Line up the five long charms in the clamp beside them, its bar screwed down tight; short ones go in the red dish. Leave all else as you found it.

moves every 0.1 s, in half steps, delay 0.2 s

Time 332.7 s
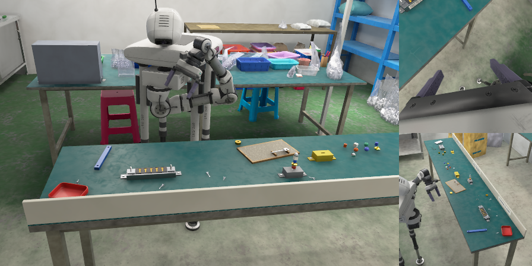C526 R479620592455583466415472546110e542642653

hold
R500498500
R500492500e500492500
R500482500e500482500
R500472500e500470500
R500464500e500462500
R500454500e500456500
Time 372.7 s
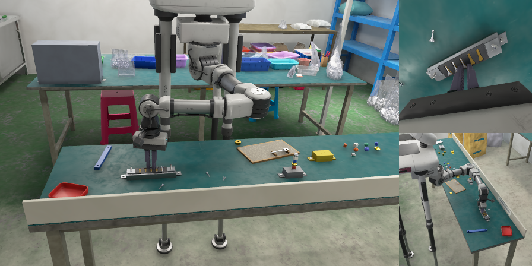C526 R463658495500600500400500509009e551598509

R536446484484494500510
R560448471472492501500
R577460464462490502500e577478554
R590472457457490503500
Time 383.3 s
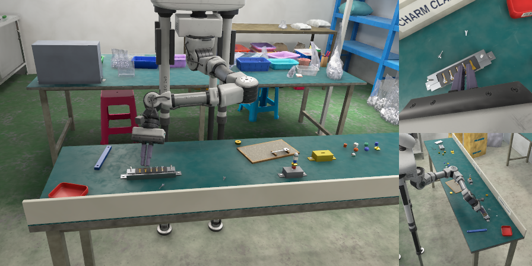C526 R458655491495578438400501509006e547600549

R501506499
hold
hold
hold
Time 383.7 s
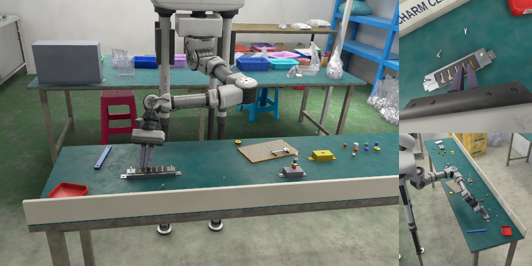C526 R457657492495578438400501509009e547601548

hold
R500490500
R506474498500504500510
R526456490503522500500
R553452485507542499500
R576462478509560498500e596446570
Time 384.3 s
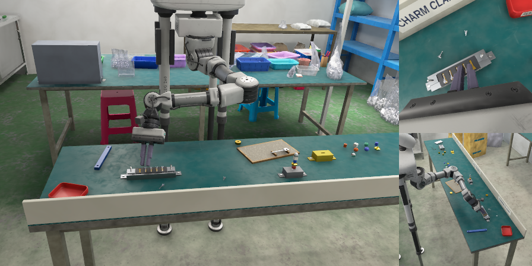C526 R458653491494578438401501511009e548600549

R587474474504570499500
R588484473499570501500
R581492477494566505500e564484569
R562496480493552507500e542496548
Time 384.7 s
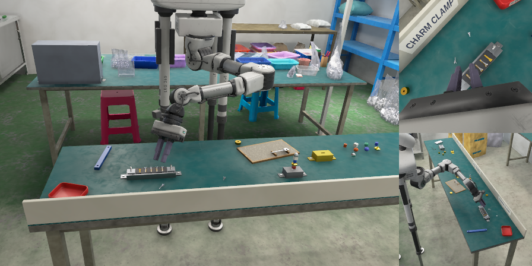C526 R473647487470581449414500550019e564591561

R543498486493536504500
R520498493496518501500
hold
R500500500500502500500
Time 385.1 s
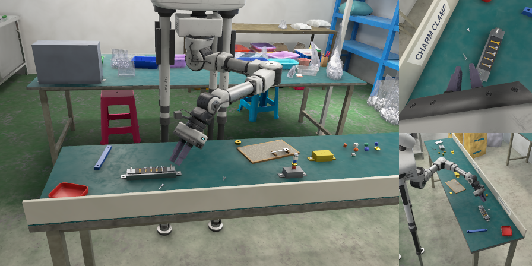C526 R484646483452577458434500575019e574589571

R499502501
hold
R497504500
R492510497
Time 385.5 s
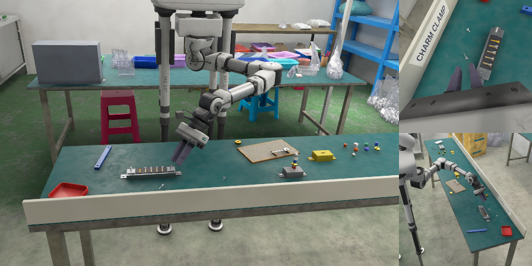C526 R485646483452577458435500576019e575590572

R482520489500498500500
R471536480
R462548472500498500500
R462556469
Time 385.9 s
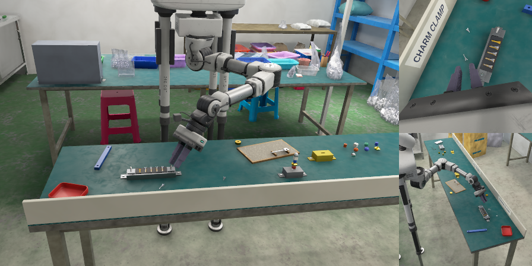C526 R482648482452577458435500576019e573591570

R468550472
R477536480
R487522488
hold
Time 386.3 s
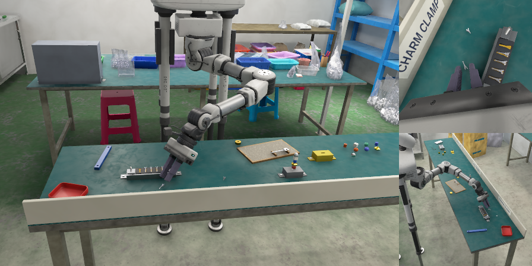C526 R475659476452577458434500575019e567597563

R499502499
hold
hold
R500502497
R500506497
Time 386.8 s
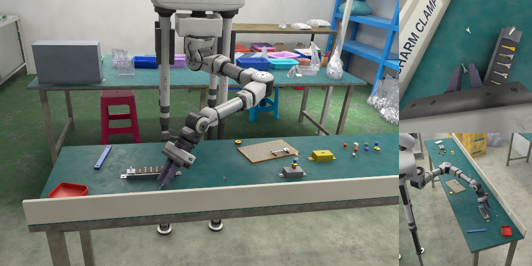C526 R474661475452577458434500575019e565598562

R500510497
R501510499
R500506500
hold
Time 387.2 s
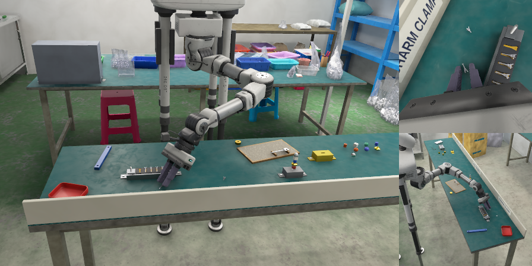C526 R474662475452577458434500575019e565599561

hold
R500500500500500500489
hold
hold
hold
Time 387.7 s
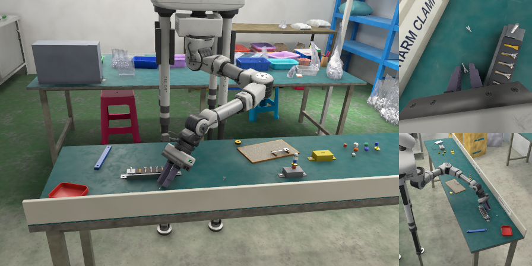C526 R474662475452577458434500575019e564599561

R500500500500500500497
hold
hold
R500486500
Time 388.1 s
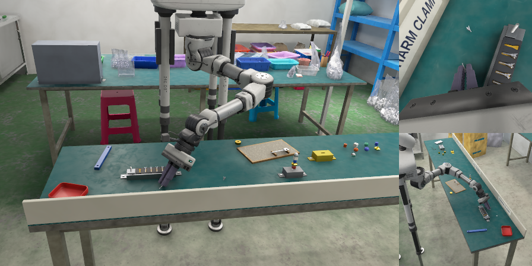C526 R474662475452577458434500575006e564599561

R497470503500496500500
R479452516503482497500
R458446531506462495500e481458479
R438454544507444496500e467482468
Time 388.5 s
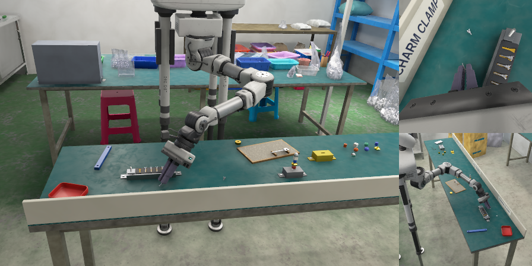C526 R474659475453577457433500574006e565598561

R429470552503432497500
R427490551499430501500
R432502547493434504500
R451514535493450504500
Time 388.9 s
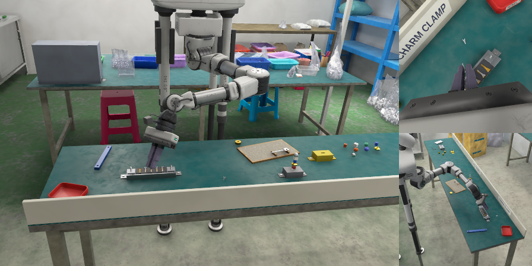C526 R462650484475580445410501543006e559593556

R470520524494470502500
R490514509499486501500
hold
hold
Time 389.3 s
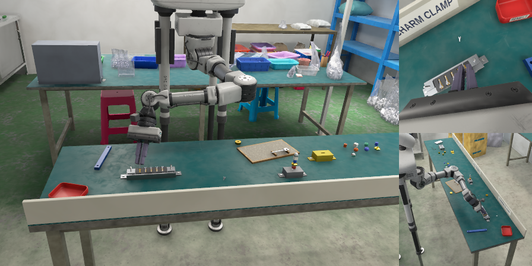C526 R453653490491577437401500514006e546598547

hold
R501504499
R501508499
R503514500
R501518501500502500500
R500516500
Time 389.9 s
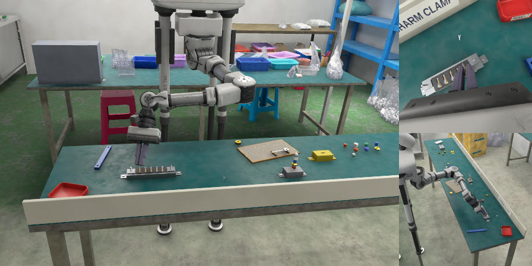C526 R453654490492577437401500513006e545599547

R500510500500500500503
R500504500
hold
hold
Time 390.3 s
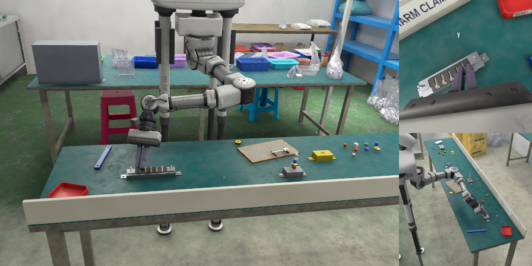C526 R453657490491577437401500514006e545601547

hold
hold
hold
R500492500
R497478503501500499523
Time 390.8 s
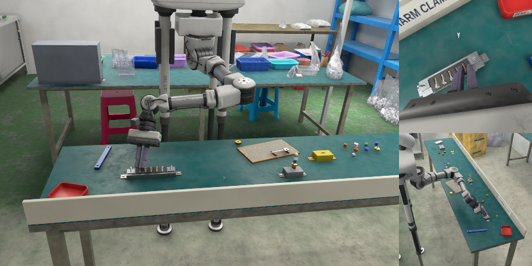C526 R453657490491577437401500513009e545601547

R482456513508500501500
R463444525518498500500
R439448540528498502500
R422460550535496504500
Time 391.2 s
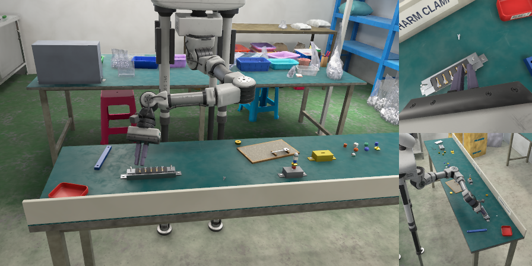C526 R452652491492578438401500513009e544599547

R411470557539496505500
R408478559540494502500
R411486560541494498500
R417492554544494493500
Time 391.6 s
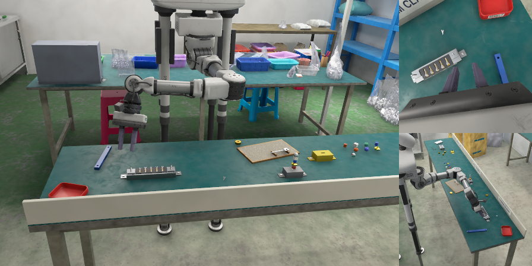C526 R438644501491590457401495510032e531595541

R428494548545494490500
R436498543539494490500
R453500531529496493500
R469500519519498497500
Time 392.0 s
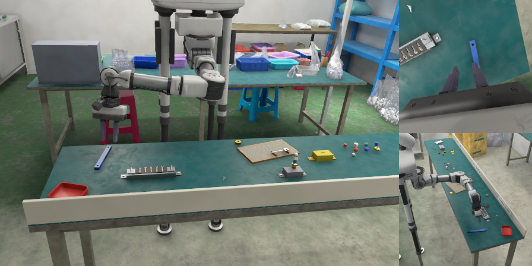C526 R421641512496599485400497505032e511594536

R487500509
hold
R500500500500500500500
hold
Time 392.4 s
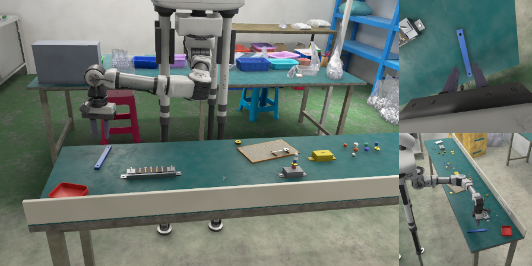C526 R414641516500600500400500503032e501594536

hold
R501510499
R501522499
R501544499
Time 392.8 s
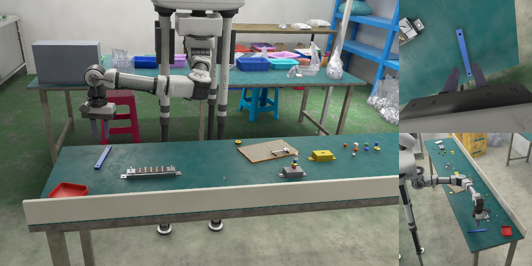C526 R414641516500600500400500503032e501594536

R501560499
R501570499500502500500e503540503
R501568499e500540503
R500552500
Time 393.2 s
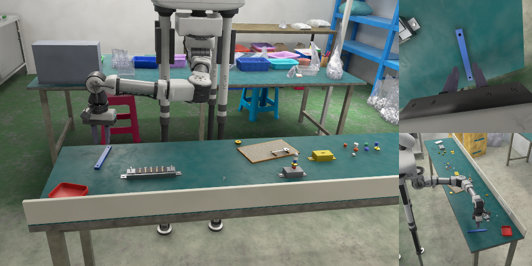C526 R414649516500600500400500503032e501598536

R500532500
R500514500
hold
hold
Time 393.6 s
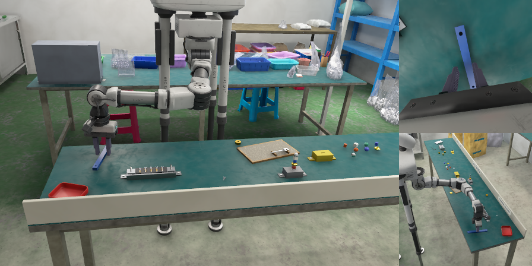C526 R415660516500600500400500504032e502604537

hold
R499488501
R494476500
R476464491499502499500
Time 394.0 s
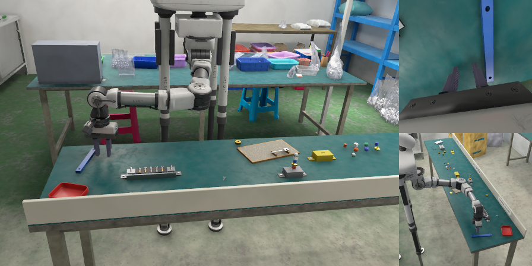C526 R415660516500600500400500504032e502604537

R454464482
R439490474500504500500
R439520474
R460534482500502500500
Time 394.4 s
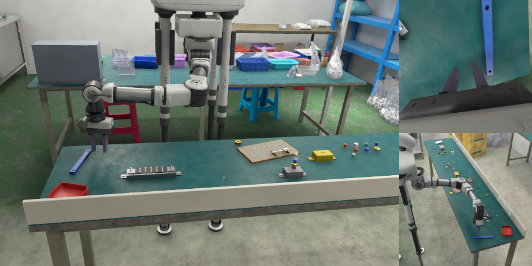C526 R410654514501600500400501504032e496600536

R479530492
R495518497
hold
hold
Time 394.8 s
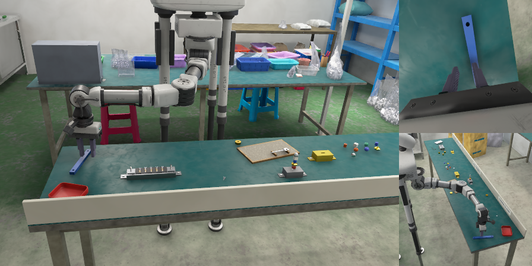C526 R401659511501600500400501506032e486601538

R501500501
hold
hold
R499488499
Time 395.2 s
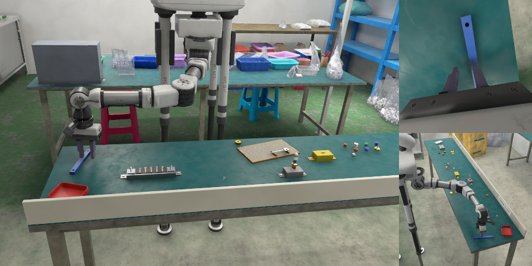C526 R401660511500600500400500506032e486602538

R496480498500502500500
R482482492
R467496487
R470510487500502500500
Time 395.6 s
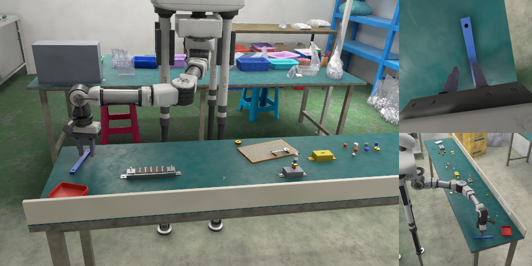C526 R401657510500600500400500507032e486601538

R483520493
R497516497
hold
hold
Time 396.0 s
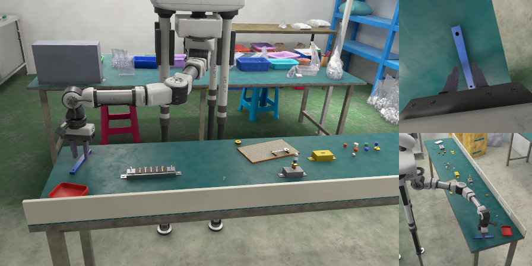C526 R396659508501600500400501508032e480600539

hold
R499504499
R499506499
R499510499
R500512497
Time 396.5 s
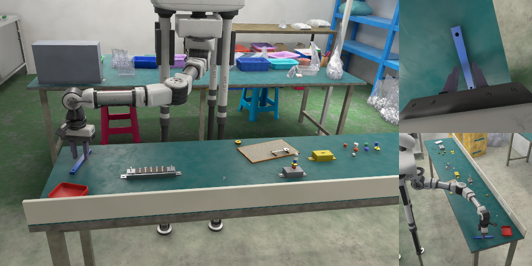C526 R396660508500600500400500508032e480601539

R500512497
R499508499
hold
hold
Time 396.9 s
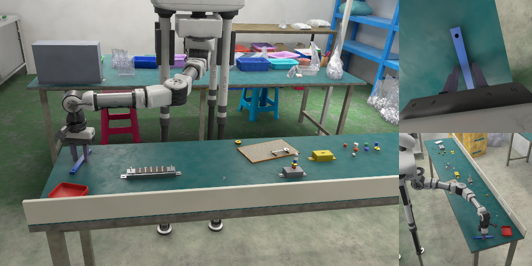C526 R396662507500600500400500507032e480602539

R500500500500500500482
hold
hold
hold
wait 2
